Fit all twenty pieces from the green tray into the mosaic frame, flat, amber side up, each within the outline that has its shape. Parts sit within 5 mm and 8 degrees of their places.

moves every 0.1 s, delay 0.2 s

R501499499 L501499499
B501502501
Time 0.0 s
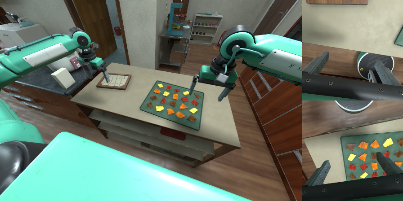C549 R557577327500600499405500530110e636537280 L422589371500600500596500471110e356548306 E518549

B503508503
B505517506
R498500500 L498500500 B508526510
B510534513
B512541515
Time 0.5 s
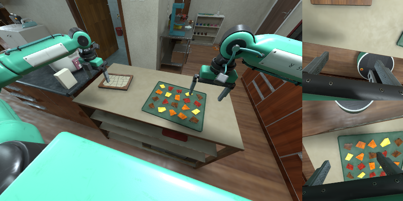C549 R556577328499600500405500530110e634537280 L422589371500600500596500471110e355548307 E518549

B514548518
B516554521
B518559522
B519563524
R499499499 B519566525
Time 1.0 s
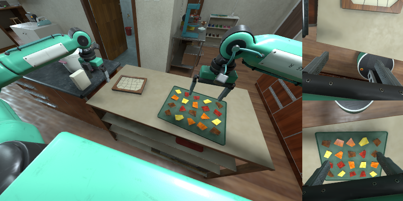C549 R557577327500600499405500530110e635537280 L422589371500600500596500471110e356548306 E518549

B520568526
B520569526
B520568525
B519566524
B518563524
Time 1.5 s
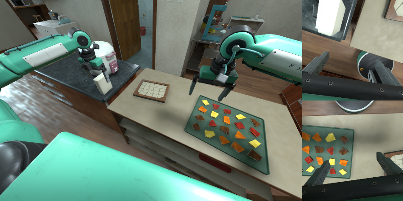C549 R557577327500600499405500530110e636537279 L422589371500600500596500471110e356548306 E518549

B517558523
B516554521
B514548518
B513541515
B511533513
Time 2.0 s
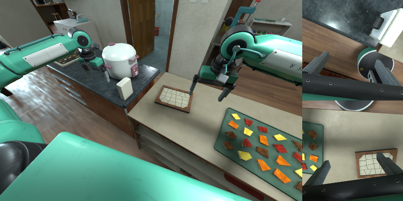C549 R557577327500600499405500530110e636537279 L422589371500600500596500471110e356548305 E518549

B508526510
B505517506
B502508503
hold
hold
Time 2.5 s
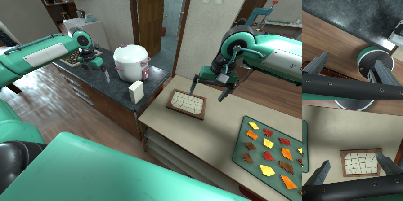C549 R557577327500600499405500530110e637537279 L423589371500600500596500471110e357548305 E518549

hold
hold
hold
hold
hold
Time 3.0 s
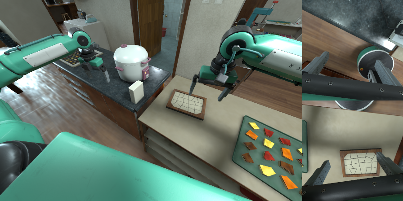C549 R557577327500600499405500530110e636537280 L422589371500600500596500471110e356548306 E518549

hold
E489499
E464496
E430491
E397487
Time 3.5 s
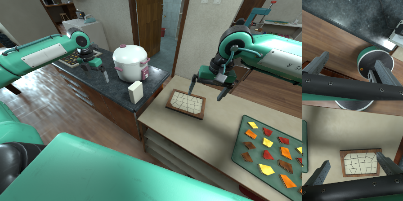C549 R552577330500600499403500526110e633537286 L416589367500600500597500475110e353548299 E515549

E373484
E363483
L501499499 E367484
E385486
E417490
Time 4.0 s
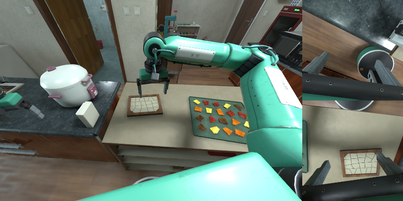C545 R484579341500600499407500464110e575539353 L351591291500600500593500537110e340550199 E479544

hold
hold
hold
hold
hold
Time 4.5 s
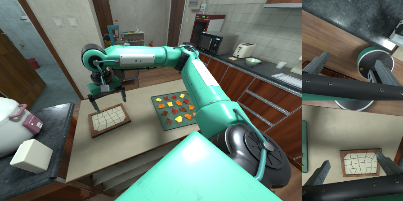C542 R453580331501600500421500439110e537539369 L340591246500600500579500562110e356551154 E463542

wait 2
R507501505
R514503511
R525505521
R534507529
R540509535
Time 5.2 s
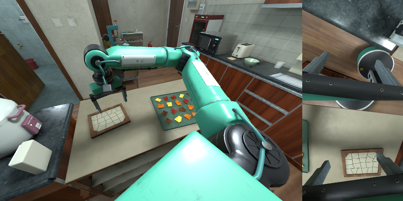C542 R456581335500600500421500438110e544541370 L340591245500600500579500562110e356551154 E463542

R541510536
R541510536e548510494
R541510536e546507491
R541510536e543507489
R541510536
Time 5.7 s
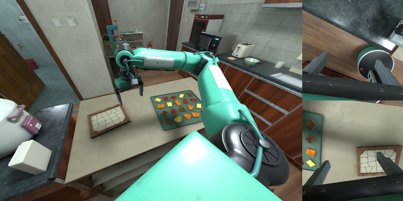C543 R476586354500600499421499438110e570548368 L340592245500600500579500562110e356551154 E463542

R540509536
R540509537501500499500
R541509536
R541510536
R541510536
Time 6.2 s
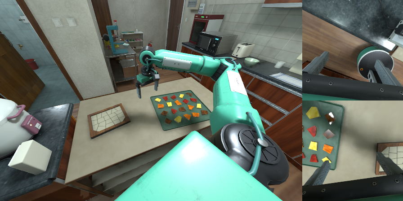C542 R497592374500600499421500438110e591552360 L340591245500600500579500562110e356551154 E462542

R540510536
R539509535
R537509534e515500489
R533507529
R526505522
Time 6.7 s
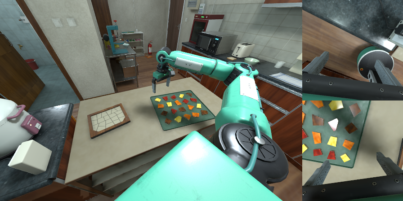C542 R518597393500600499421500438110e603554353 L340591246500600500579500562110e355551154 E463542

R518504515
R511502509
R505500504
hold
hold
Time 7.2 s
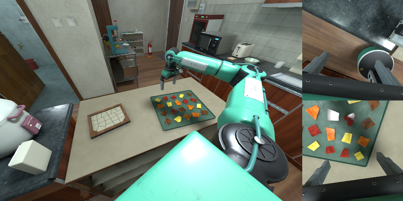C543 R529600403500600499421500438110e606555351 L340591246500600500579500562110e355551154 E463542

hold
hold
hold
R500498498
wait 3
R501501498500505500460
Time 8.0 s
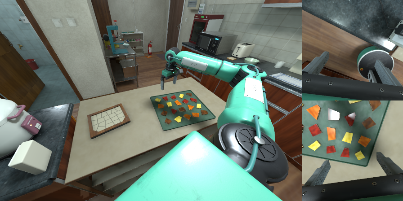C542 R529600403500600500421500438110e606555351 L340591246500600500579500562110e355551154 E463542

R502504496500511500460
R504508494500520500460
R506511492500528500476
R506513490500533500500
R506513490500535500500
